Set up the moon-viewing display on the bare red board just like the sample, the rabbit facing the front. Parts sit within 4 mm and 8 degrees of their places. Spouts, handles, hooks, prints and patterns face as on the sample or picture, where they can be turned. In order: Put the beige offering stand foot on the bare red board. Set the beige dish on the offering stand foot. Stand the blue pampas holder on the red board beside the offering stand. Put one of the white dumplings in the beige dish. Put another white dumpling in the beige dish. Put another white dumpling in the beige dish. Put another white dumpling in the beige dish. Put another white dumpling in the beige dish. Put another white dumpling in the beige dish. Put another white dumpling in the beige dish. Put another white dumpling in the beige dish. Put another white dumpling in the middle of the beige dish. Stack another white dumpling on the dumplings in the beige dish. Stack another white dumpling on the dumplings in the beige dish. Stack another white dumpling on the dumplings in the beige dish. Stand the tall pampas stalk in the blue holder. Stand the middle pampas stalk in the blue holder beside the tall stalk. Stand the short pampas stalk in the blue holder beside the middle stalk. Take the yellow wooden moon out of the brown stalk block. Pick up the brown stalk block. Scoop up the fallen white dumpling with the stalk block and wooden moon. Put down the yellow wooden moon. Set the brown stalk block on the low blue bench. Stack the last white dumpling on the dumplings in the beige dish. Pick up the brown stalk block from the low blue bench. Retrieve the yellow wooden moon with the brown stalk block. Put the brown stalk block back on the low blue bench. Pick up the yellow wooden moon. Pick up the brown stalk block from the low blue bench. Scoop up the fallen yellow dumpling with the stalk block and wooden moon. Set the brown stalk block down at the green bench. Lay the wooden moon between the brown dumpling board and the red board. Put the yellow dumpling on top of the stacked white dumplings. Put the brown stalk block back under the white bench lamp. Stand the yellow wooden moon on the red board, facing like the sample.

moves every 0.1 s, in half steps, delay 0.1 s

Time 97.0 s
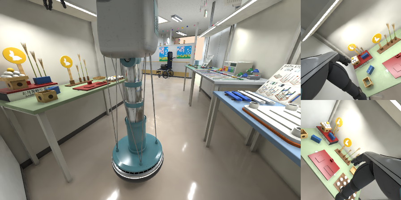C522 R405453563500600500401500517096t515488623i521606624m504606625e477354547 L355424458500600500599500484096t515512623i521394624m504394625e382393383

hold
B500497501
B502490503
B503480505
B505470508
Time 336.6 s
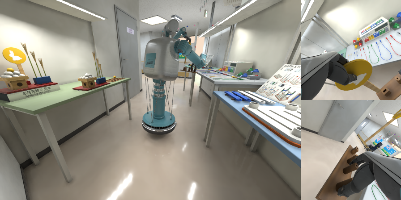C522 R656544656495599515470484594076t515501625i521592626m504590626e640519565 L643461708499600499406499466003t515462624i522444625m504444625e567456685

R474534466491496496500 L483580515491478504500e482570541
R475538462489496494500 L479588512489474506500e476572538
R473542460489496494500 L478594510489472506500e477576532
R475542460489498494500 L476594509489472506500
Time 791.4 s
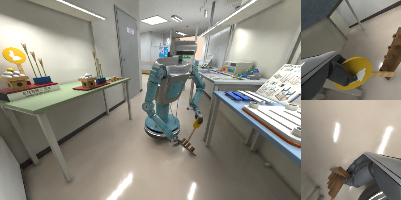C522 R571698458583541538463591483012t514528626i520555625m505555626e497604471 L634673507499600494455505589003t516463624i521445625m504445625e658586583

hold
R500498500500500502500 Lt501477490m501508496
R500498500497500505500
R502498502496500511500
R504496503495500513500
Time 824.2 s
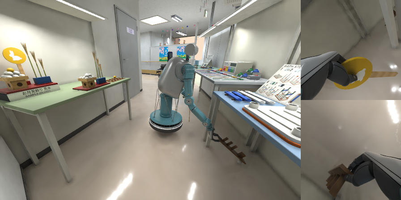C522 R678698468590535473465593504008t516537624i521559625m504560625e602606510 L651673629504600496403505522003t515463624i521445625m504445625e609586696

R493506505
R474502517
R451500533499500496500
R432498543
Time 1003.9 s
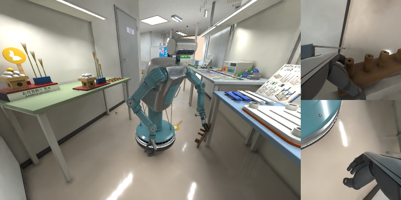C522 R495692422434572478574557465024t515527624i521566625m504566626e467587458 L660688503553581474544500590094t515508624i521399625m504399625e643578553

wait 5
L500502500
hold
L498500500
hold
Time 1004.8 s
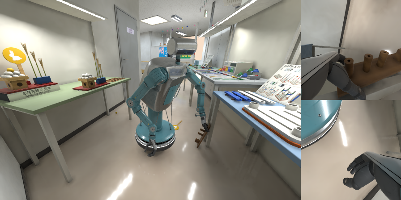C522 R495692422434572478574557465024t515527624i521566625m504566626e467587458 L660688503553581474544500590094t515508624i521399625m504399625e643579553

L502500500t500498500i500502500m500501500
L504504499t500492502i500506502m500503501
Lt500498500i500502500m500501500
L500506498t500493501i500505501m500503500
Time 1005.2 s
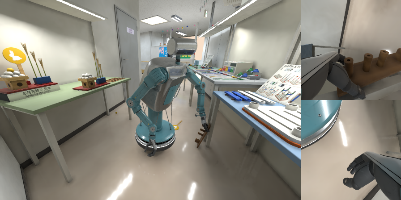C522 R495692422434572478574557465024t515527624i521566625m504566626e467587458 L661689503553581474544500590087t515504625i521402626m504400626e643579552

Lt500488501i500508501m500505500
Lt500502499i500498499m500501500
L502500500t500506499m500499500
Lt500508498
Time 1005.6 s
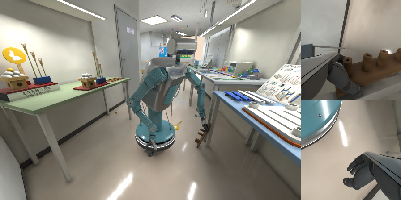C522 R495692422434572478574557465024t515527624i521566625m504566626e467587458 L661689503553581474544500590081t515500625i521404626m504403625e643580552

Lt500504499
Lt500495500i500506500m500506500
Lt500488500i500512500m500512500
Lt500495501i500503501m500501500
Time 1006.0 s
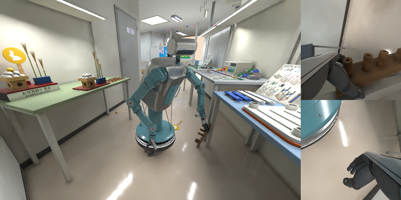C522 R495692422434572478574557465024t515527624i521566625m504566626e467587458 L661689503553581474544500590082t515502624i521405625m504405625e643580551

Lt500489501i500506501m500501500
Lt501479501i500513501m500503500
Lt501474499i500518500m500508499
hold
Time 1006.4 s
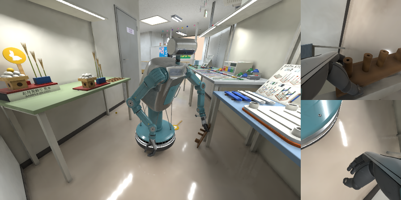C522 R495692422434572478574557465024t515527624i521566625m504566626e467587458 L661689503553581474543500590074t515497625i521407626m504408626e643580551

Lt502474498i499519499m500507499
hold
hold
Lm501506500
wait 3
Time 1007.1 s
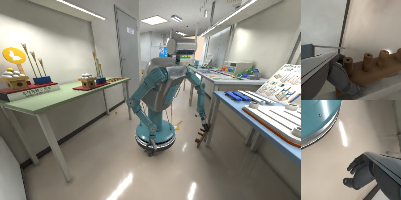C522 R495692422434572478574557465024t515527624i521566625m504566626e467587458 L661689502553581474544500590072t515496625i522407625m504410625e643580551

L491498504498500498500
L482498509497500493500
L475496513496500491500
L471496514494500491500
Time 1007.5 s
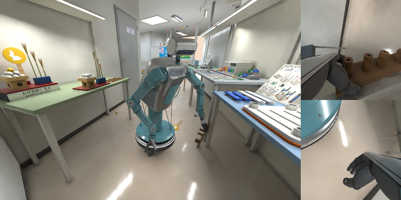C522 R495692422434572478574557465024t515527624i521566625m504566626e467587458 L658689504555579473543500590072t515496625i522407625m504410625e642580553

L469494514494500489500
L467494514495500487500
L460492514494498489500
L456490516494498489500
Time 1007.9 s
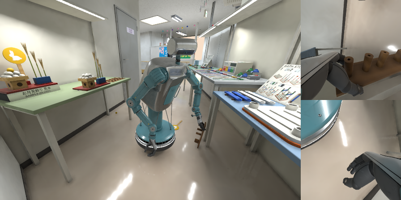C522 R495692422434572478574557465024t515527624i521566625m504566626e467587458 L652688507562573471543500590072t515496625i522407625m504411625e639581558

L454488517494498489500i498520500m501504500
L454488517494498491500
L458490514496498491500
L469492510497498493500e491506506
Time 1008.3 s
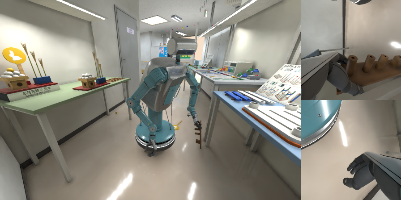C522 R495692422434572478574557465024t515527624i521566625m504566626e467587458 L642685510567567469542500591071t515496625i522407625m504413625e634582563

L483494505
hold
hold
hold
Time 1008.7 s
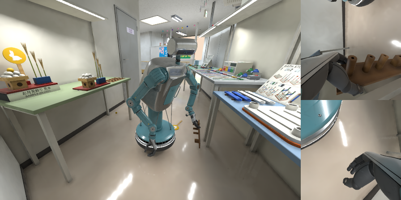C522 R495692422434572478574557465024t515527624i521566625m504566626e467587458 L639684511569565469541500591071t515495625i522407625m504412626e633583564

R508500500500496500500 L496500497498500500500
R516500501500492498500e497504483 L495498493
R533502500501486496500 L493498486500498500500
R547502501501480494500 L490496480500496500500
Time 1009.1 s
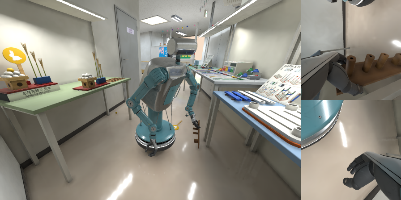C522 R497692423436573476576557468024t515527624i521566625m504566626e466587456 L639684510569565469541501591071t516495625i522407625m504412626e633584564

R559502502500474492500 L484496476500496500500
R565502501500472490500 L485494474500496500500
R569502502502470490500 L484494470500494500500
R569502502502468490500 L484496470500494500500
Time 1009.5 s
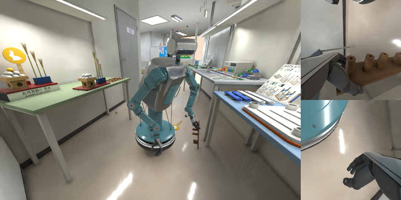C522 R510693422446576465584552483024t515527624i521566625m504566626e468590453 L636684505570565471538501593071t516495625i522407625m504412626e632585563

R569504500502468492500 L484496470500496500500
R569504500502470492500 L483496472500496500500
R569502500502470490500 L483494472500494500500
R569502500500468490500 L484494470500494500500
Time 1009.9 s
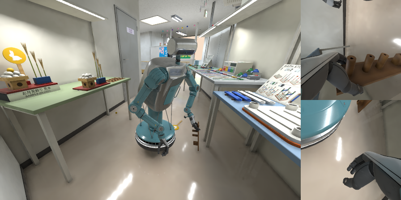C522 R526694422460580455588547504024t515527624i521566625m504566626e472594448 L633683499571565474534500594071t516495625i522407625m504412626e631587561

R567504499500468490500 L484494470500496500500
R567502499502470490500 L484494470500496500500i498522500
R567502499502470490500 L483496472500496500500e496510481
R569502500502470490500 L483496472500494500500
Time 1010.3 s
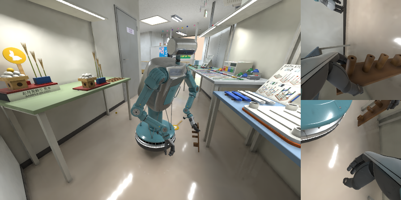C522 R541694422477582448588540524024t515527624i521566625m504566626e476597441 L629682492572565477531500595071t516495625i522407625m504412626e629589559

R567504499502470492500 L486494471500494500500
R567504499502468492500 L484494470
R567504499502468490500 L484494470500496500500
R568502497502470490500 L484494470498494500500
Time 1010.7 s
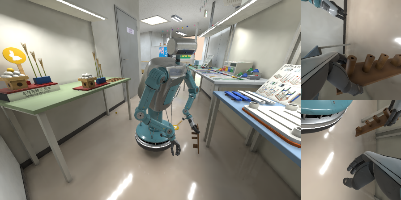C522 R556695422495583445582535545024t515527624i521566625m504566626e483601432 L626681486573565479528500596071t516495625i522407625m504412626e628591555

R562502498502474492500 L487496475
R553502498502476492500 L488496479500496500500
R537502499501482494500 L493496484
R523500498501490496500 L494496489
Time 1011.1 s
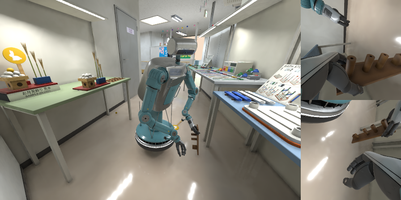C522 R569696421510583446575530560024t515527624i521566625m504566626e492603423 L623681481574565482524500597071t516495625i522407625m504412626e625594552

R510500500500496498500
R504500501500498500500
L498500500
hold
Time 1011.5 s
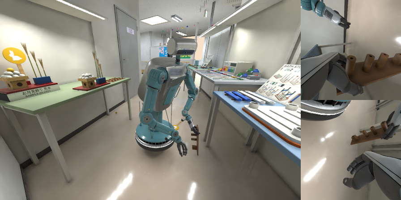C522 R571696421512583446573529562024t515527624i521566625m504566626e494603421 L623680480574565482524500597071t516495625i522407625m504412626e625594551

B499500500
L500498500 B494504499
B486510498
R500498500 B476517497
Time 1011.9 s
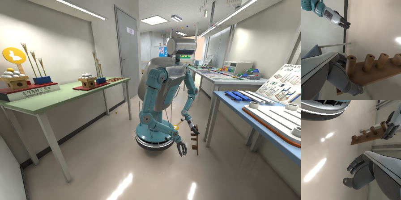C522 R570696423512584446573529562024t515527624i521566625m504566626e494603422 L622681482574565482524500597071t516495625i522407625m504412626e624595552

B466524496
B458529495
B453533494
B450536494
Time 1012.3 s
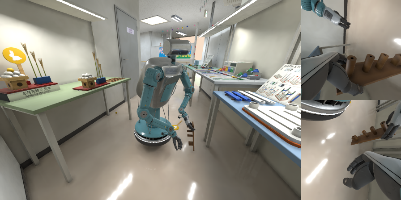C522 R563696441511584446574529561024t515527624i521566625m504566626e487603438 L616680499573565481525500597071t516495625i522407625m504412626e620595567

B449537494
B450536494
B453533494
B458530494
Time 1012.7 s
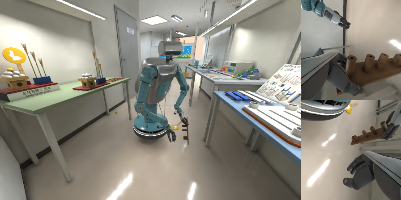C522 R554696466510583446575529560024t515527624i521566625m504566626e478603465 L607680523573565479527500596071t516495625i522407625m504412626e613595591

B464525495
B472519497
B482513498
B492506499
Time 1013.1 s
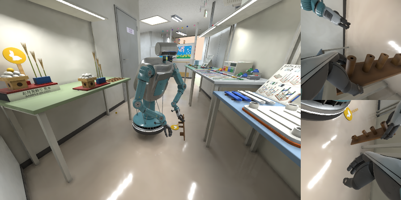C522 R548696483510583446576529559024t515527624i521566625m504566626e471603484 L602680539573565478528500596071t516496625i522407625m504412626e608595609

B496504496
B492509488
B484519478
B477528469
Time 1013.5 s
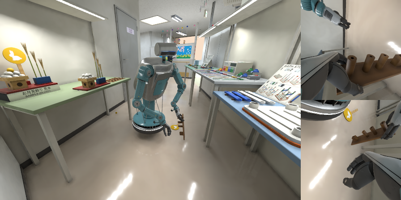C522 R545696486508584446577529557024t515527624i521566625m504566626e469603490 L601681541572565476531500595071t516495625i521407625m504412626e608595612

B471535460
B466541453
B462546448
B460550445
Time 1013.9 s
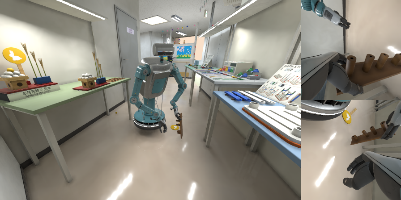C522 R533696501501584445584529546024t515527624i521566625m504566626e459603512 L596680549569565467543500590071t516495625i522407625m504412626e611595617

B459551443
B460551443
B461549445
B464545449
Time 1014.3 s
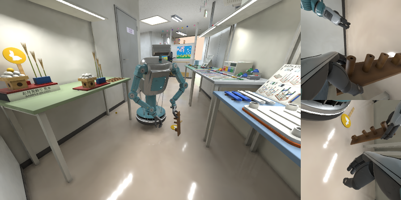C522 R521696524492584446590529531024t515527624i521566625m504566626e450603548 L591680560562565456558500582071t516495625i522407625m504412626e618595625

B467540454
B472534460
B478527469
B484518478
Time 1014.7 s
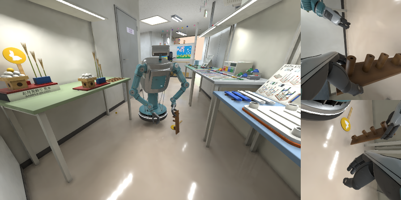C522 R515696543484583447594529519024t515527624i521566625m504566626e447603578 L589680569555565448568500573071t516495625i522407625m504412626e624595630

B491510488
B496504494
B493505489
B484511476
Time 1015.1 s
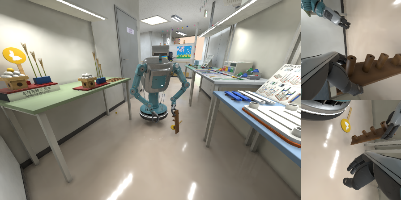C522 R513696548482583448594529515024t515527624i521566625m504566626e447603588 L588681572553565446571500570071t516495625i522407625m504412626e627595631

B473519462
B465526450
B459532441
B455536434
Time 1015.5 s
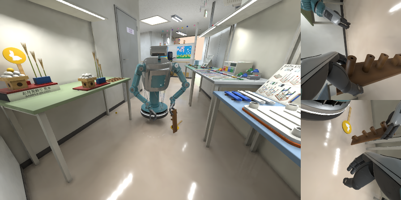C522 R504696564476584451596529503024t515527624i521566625m504566626e443603607 L581680577546565440579500561071t516495625i522407625m504412626e627595632

B452538429
B451538426
B452538427
B454537431
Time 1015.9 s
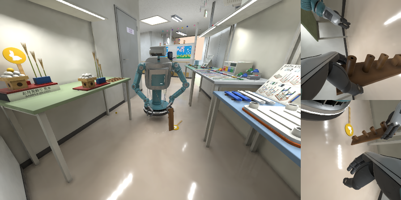C522 R492696593466584457594529482024t515527624i521566625m504566626e443603648 L571680590532565431591500542071t516495625i521407625m504412626e627595633

B457533437
B463528445
B470523455
B478517467
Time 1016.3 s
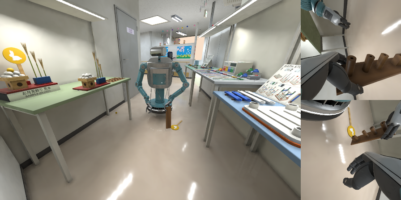C522 R488696619459583464589529465024t515527624i521566625m504566626e451603684 L565680602519565426597500525071t516495625i522407625m504412626e628595633

B487509481
B495504492
B495505495
B488512489
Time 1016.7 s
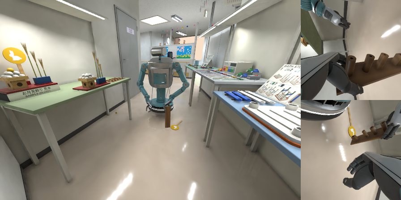C522 R488696627457584466587529460024t515527624i521566625m504566626e455603696 L564681605515565425598500520071t516495625i522407625m504412626e629595633

B479520481
B472528474
B465534468
B460540463
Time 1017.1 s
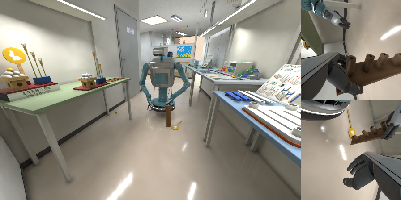C522 R494696638455584469584529455024t515527624i521566625m504566626e463603707 L568680611510565425599500513071t516495625i522407625m504412626e634595635

B457544459
B456546457
B455547456
B455546456
